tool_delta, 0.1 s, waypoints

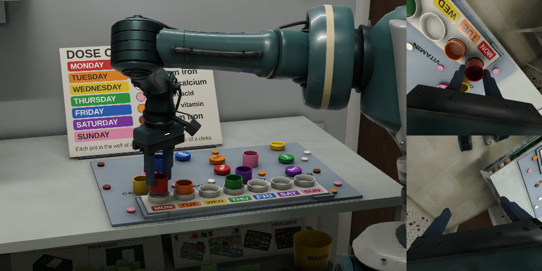R 583 402 1470, 0 100 0, -100 0 8, 110. L -93 566 1372, -3 100 2, -68 0 -73, 39. Base. Camera 641, 0 32 95, 100 -1 0

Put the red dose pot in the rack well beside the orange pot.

R500500500 L501499517500500500496 B500500500
